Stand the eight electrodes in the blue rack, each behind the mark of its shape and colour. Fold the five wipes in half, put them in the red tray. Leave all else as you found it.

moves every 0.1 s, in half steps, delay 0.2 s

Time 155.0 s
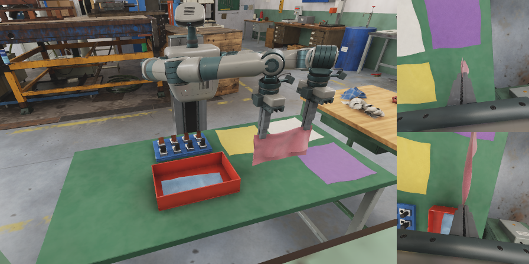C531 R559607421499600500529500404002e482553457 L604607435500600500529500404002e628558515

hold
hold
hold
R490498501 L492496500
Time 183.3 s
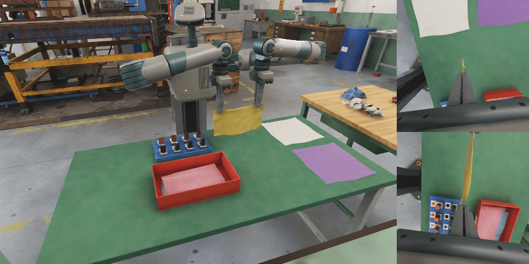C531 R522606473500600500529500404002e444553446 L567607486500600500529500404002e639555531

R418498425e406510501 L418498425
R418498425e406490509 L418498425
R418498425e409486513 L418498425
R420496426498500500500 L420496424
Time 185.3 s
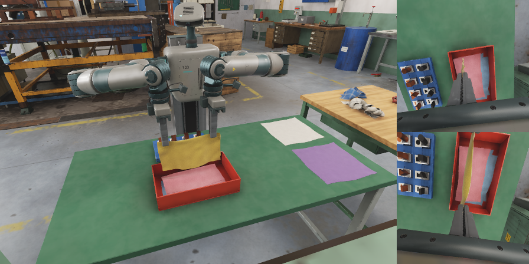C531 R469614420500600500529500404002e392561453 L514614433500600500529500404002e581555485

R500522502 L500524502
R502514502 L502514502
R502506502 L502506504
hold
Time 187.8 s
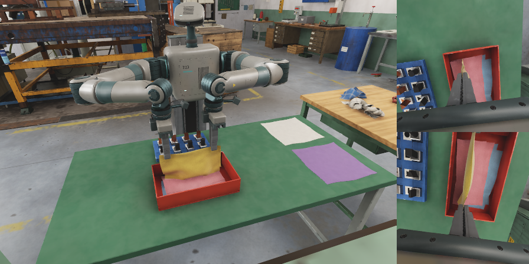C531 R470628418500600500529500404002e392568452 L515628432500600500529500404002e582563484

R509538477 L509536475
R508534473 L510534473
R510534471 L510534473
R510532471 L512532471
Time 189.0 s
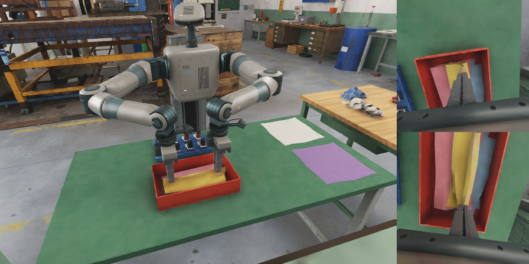C531 R474645405500600500528500404002e400577449 L519645418500600500529500404002e576575482

R510528469 L510528471
R508528473 L509526475
R507524480 L507524482e476512495
R505522486e520508495 L505522488
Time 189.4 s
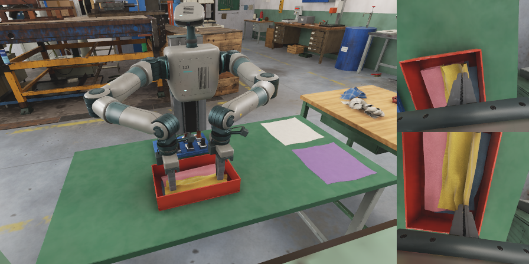C531 R476650399500600500529500404002e404580447 L520650413500600500529500404002e573578481

R504514492e514508497 L506516492
R504508498e512504497 L504508496
R502504500
L502502502
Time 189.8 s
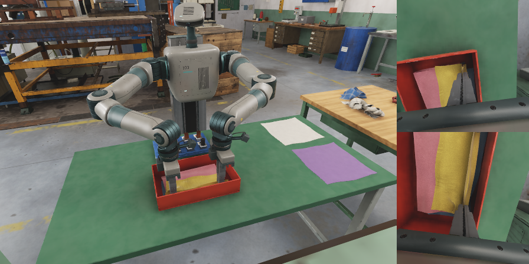C531 R476654397500600500528500404002e407581447 L521654410500600500529500404002e570579480

hold
hold
hold
hold
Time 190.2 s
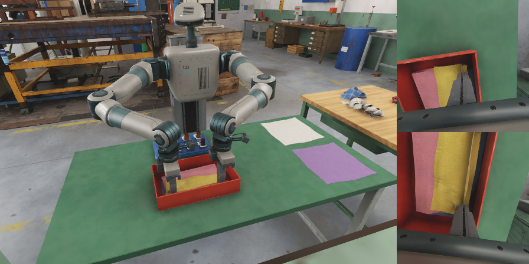C531 R476655396500600500529500404002e407582447 L521655410500600500529500404002e570579480

R500496504500500500512 L500496502500500500512
hold
hold
R502498502 L500498504
hold
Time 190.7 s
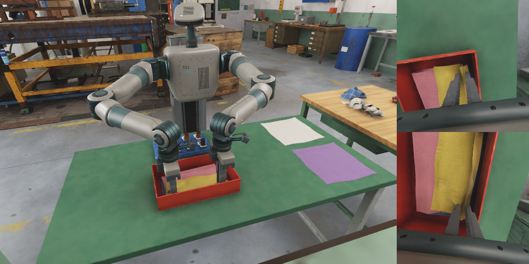C531 R476655397500600500529500404014e407582447 L521654410500600500529500404014e570579480

R502498502 L502498504
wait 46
R502496502
R502494500 L502494500
R504488496 L502490496
R504482492 L504482492
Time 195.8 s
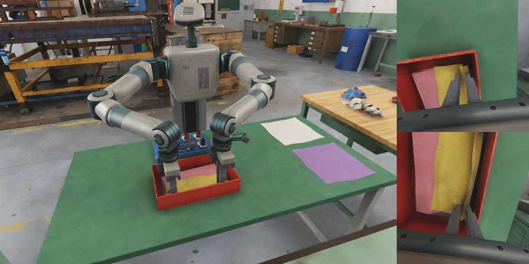C531 R476655396500600500529500404014e407582447 L521654410500600500529500404014e570579480

R504474492 L504474492
R504464494 L504464494
R502454496 L504454498
R502442500 L502444500
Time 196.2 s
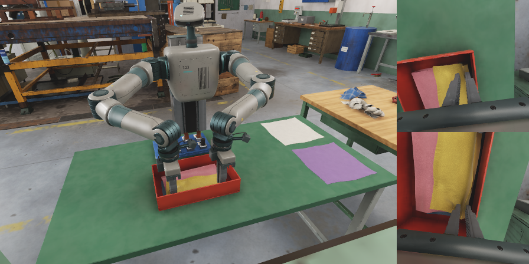C531 R477653395500600500529500404014e408581446 L522653408500600500529500404014e569578480

R500434506500500500503 L500434506500500500503
R497428516 L499430516
R493430526500500500507 L495430526500500500509
R492432535 L492432537
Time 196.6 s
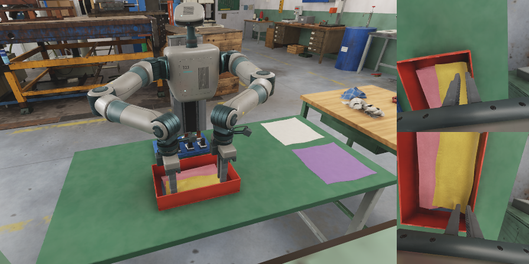C531 R477645394500600500529500404016e409577446 L522645408500600500529500404015e568574480

R490436541500500500505 L490436541500500500504
R490442541 L490442543e518464507
R490452537 L492452537
R494466528 L494464528
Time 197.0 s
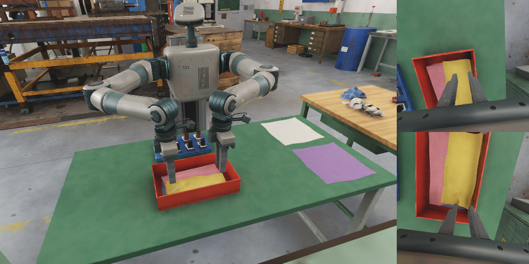C531 R476634399500600500529500404028e405572447 L520634412500600500529500404028e572569481

R497476518 L497478518
hold
hold
hold
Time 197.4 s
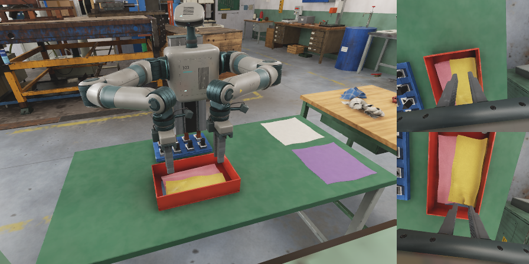C531 R474628403500600500529500404028e402569448 L519628417500600500529500404028e575564482

hold
B500503500
B499513500
B498528500
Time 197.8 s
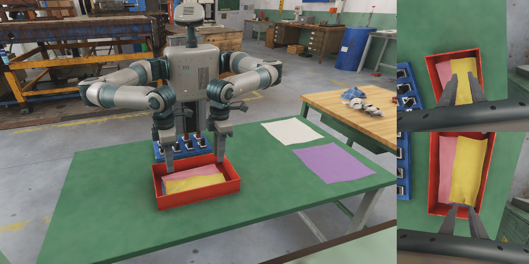C531 R474628404500600500529500404028e402569448 L519628417500600500529500404028e575564482

B497543500
B496554501
B496560501
B496562500
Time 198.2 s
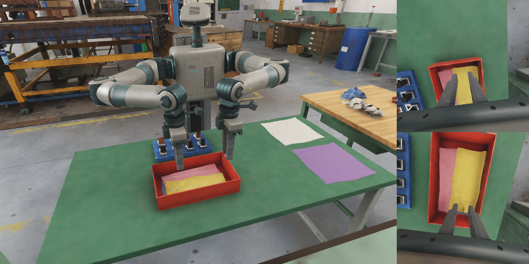C531 R486628408500600500529500404028e411569452 L531628421501600500529500404028e584564485

L494498502 B496560500
B496554500
B497545500
B498533500
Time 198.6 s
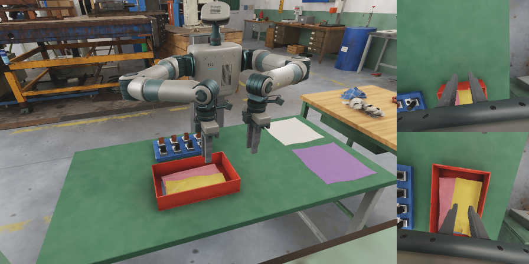C531 R511628417500600500529500404028e435569461 L555628431500600500529500404028e608564494

B499518500
hold
hold
hold
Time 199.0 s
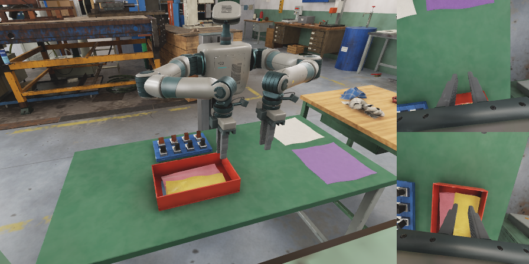C531 R523627422500600500529500404028e449569466 L567627435500600500529500404028e622564500

hold
R506496506
hold
hold
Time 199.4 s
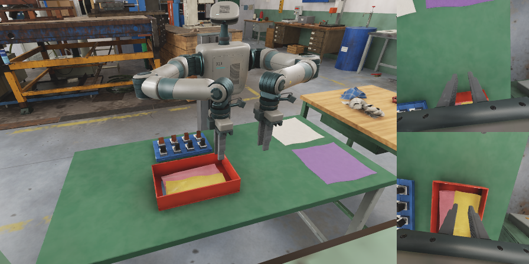C531 R520628421500600500529500404028e448569466 L565628435500600500529500404028e621564499

hold
hold
hold
hold
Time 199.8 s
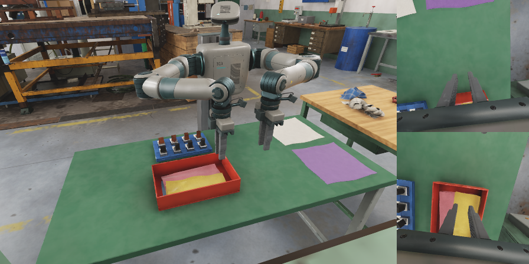C531 R521628421500600500529500404028e449569466 L566628435500600500529500404028e621564500

R509498510 L509498512
R517500519500502500503 L517500521500500500503
R534502538 L534502538
R553504555 L553504555
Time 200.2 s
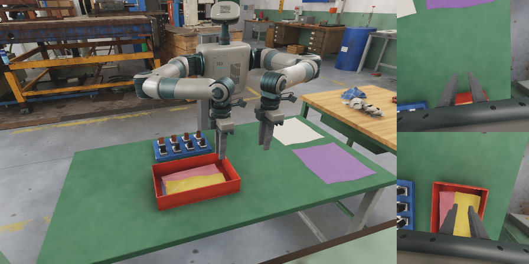C531 R521628422500600500529500404030e448569466 L566628435500600500529500404029e622564500

R570506574 L572506572
R583506585 L583508585500502500500
R589508593 L587510593e613506550
R590508595500500500504 L590510595502502500504e611506556
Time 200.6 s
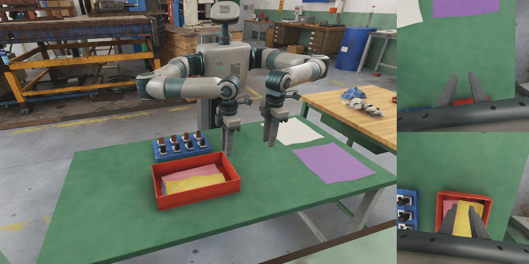C531 R529629430500600500528500404031e451570465 L574629444500600500529500404031e632564503

R590508597 L592508597e610506562
R590508597 L592508597e606510566
R592510597 L592510597e602510570
R592510597 L592510597e599506576
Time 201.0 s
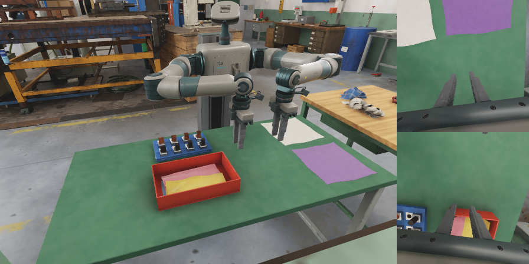C531 R543630445500600500528500404035e459570463 L588630458501600500528500404035e651565512

R592510597 L592510595
R590510597502500500504 L592510595502500500504
R590508597 L590508597
R590510597 L590510597
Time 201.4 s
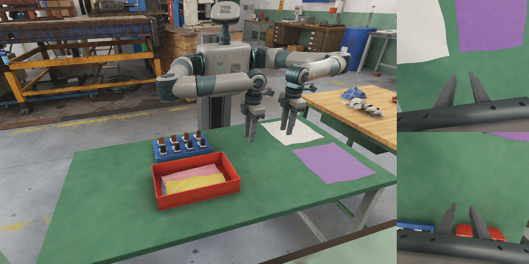C531 R559632462500600500528500404039e475571461 L604632475500600500528500404039e671566527

R590510597500502498500e598502502 L590510597
R590510597 L590510595500502500500
R590510595 L588508595
R588510595500500500503 L588510595500502500504
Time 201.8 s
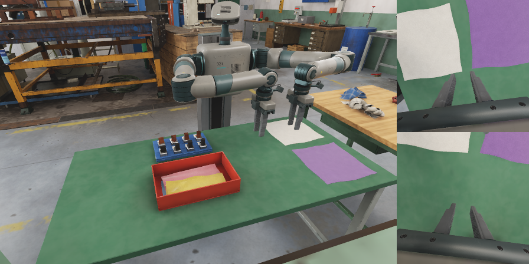C531 R572634475500600500527500404039e486572461 L617634488500600500528500404039e681568539

R588510595 L588510595
R588508595 L588510595
R588510595 L588508595
R588510597500500498503 L588508595
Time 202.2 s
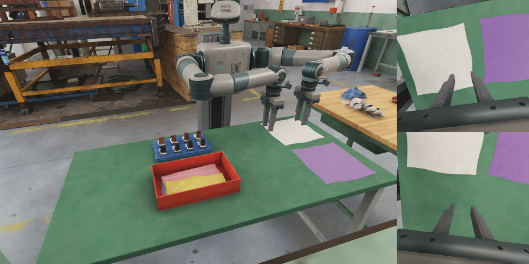C531 R586636490499600500527500404042e503572463 L631636503500600499527500404043e693570558

R588514595 L587512593
R583522591 L583522591502500500503
R571542578 L571542578
R556564561 L554564563
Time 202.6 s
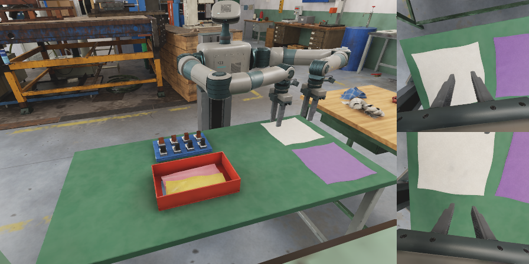C531 R600638505500600500527500404045e521573469 L646638518500600499527500404044e700572580

R532578538 L534576538
R517580521 L517580521
R505572510 L505570510500500498500
R500558504 L500558504
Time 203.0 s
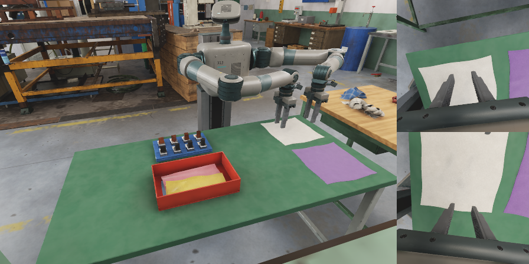C531 R609648514500600500527500404045e533578475 L654648527499600500527501404046e702576596

R498542502 L498542502
R498526500500500500500 L498528502
R498514502
hold
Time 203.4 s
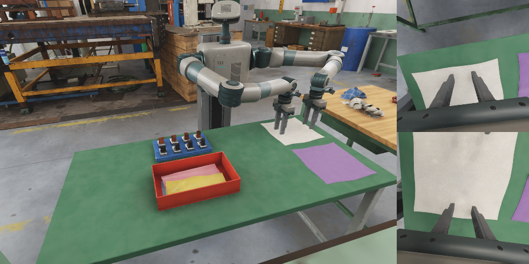C531 R610658515500600500527500404045e534585476 L655658528500600500527500404046e702580597

R498500502
L498498500
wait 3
R496498500
R494498500 L496496500
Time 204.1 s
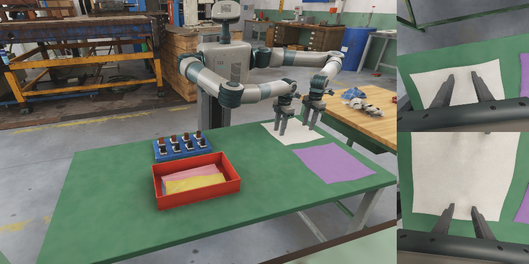C531 R610659515500600500527500404045e534586476 L655659528500600500527500404046e702580597

L494496500e500494492
hold
R496498500 L496498500
hold
hold
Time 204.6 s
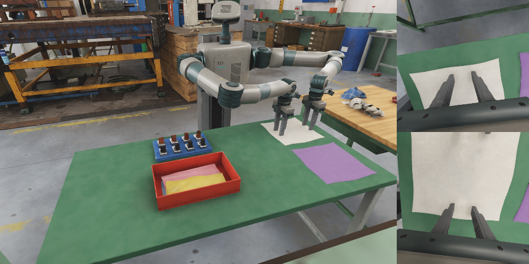C531 R609659515500600500527500404045e534586476 L654658528500600500527500404046e702579596

hold
R496500500 L496498502
R494502500 L492502506
R492508500 L491506511
R494512500 L490512509
R496516502 L494514506
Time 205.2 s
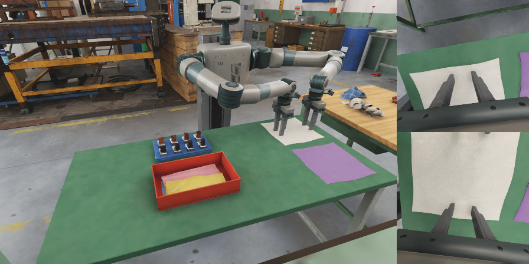C531 R609659514500600500527500404045e534586475 L654659528500600500527500404046e702579596

R498514502 L496514502
R498510502 L498510502
R498510500 L498508502
R498508500 L498508502500500500497
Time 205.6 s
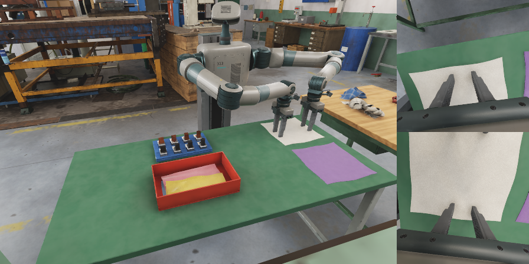C531 R608661515500600500527500404045e533587475 L653661529500600500527500404046e702580596

R498506500 L498506502500500500496
R498504500
L498504500
hold
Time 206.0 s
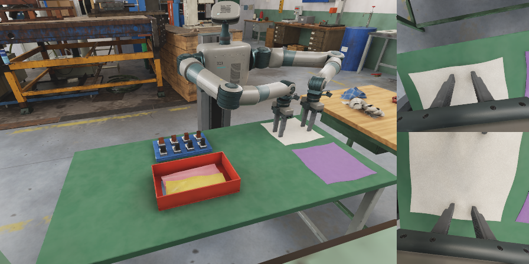C531 R608661515500600500527500404045e533587475 L653661529500600500527500404044e702580596

hold
R498504502500500500490 L498502500500500500493
R498504502500500500490
hold
hold
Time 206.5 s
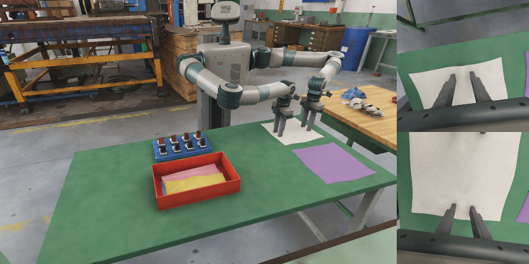C531 R608661514500600500527500404037e533587475 L653661529500600500527500404038e702580596

R498504502500500500492 L498504502500500500490
L498504502500500500490
hold
L498502502
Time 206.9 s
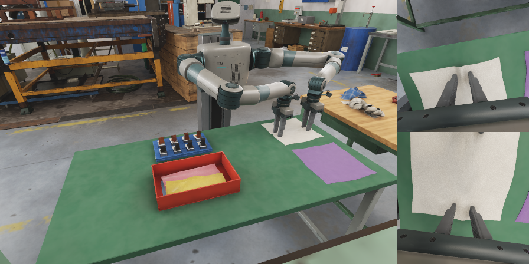C531 R608661515500600500527500404030e533587475 L653661529500600500527500404029e702580596

R498504500500500498490 L498502502500500500492
R498504500500500498490 L498504502
hold
hold
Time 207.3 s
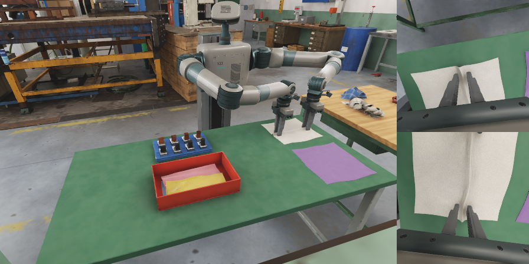C531 R609661515500600500527500404022e534587475 L653661529501600500527500404022e702580596

R496504500500500500492 L500504502500500502490
L500502502500500502490
hold
L500504502
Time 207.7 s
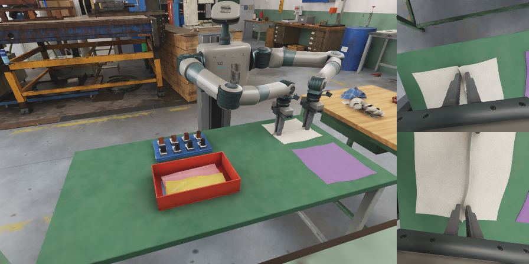C531 R608661515500600500527500404015e533587475 L653661529500600500527500404014e702580596

R498504500500500500493 L498504502500500500495
hold
hold
hold
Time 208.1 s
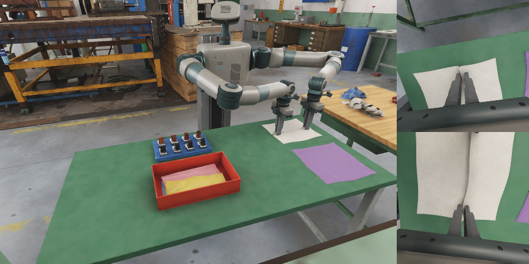C531 R608661515500600500527500404007e533587475 L653661529500600500527500404008e702580596

hold
hold
hold
hold
hold
hold
hold
hold
hold
hold
hold
hold
hold
hold
R498506500
hold
R498504500
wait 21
R498506500
hold
R498504500
hold
hold
hold
hold
hold
hold
hold
hold
hold
hold
hold
hold
hold
hold
hold
R498502500 L500500500
R498498500 L498496500
R498490498 L500488500
R498480498500500500495 L498478500500500500495
R498468498 L498466500
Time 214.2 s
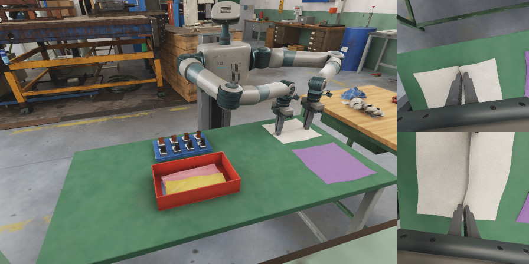C531 R608661515500600500527500404006e533587475 L653661529500600500527500404007e702580596

R498456500 L498456500
R498448500 L498446500
R498440498 L500438498
R500432498 L500430496
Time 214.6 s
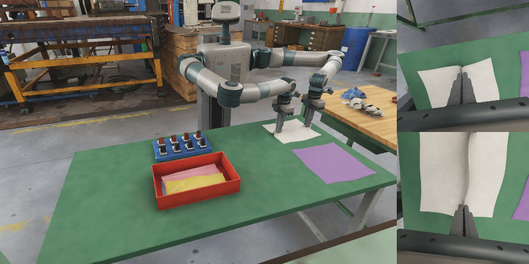C531 R609655514500600500527500404002e533584475 L653655528500600500527500404002e702578597

R500426496 L500426498
R500424496 L500424496
R500422494 L500422494
R499422490 L501422490
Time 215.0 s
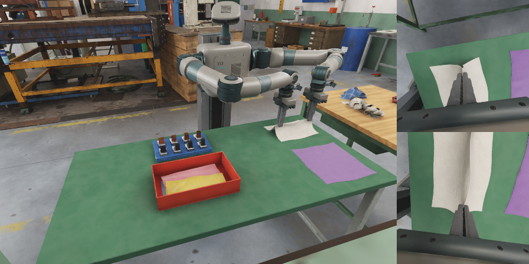C531 R609646514500600500527500404002e533579474 L654645528500600500527500404002e703576597

R501422486 L501422484
R503424482 L503424480e497468478
R505426478 L505426476e497472474
R507428474500498500500 L505428474500498498500e496472472
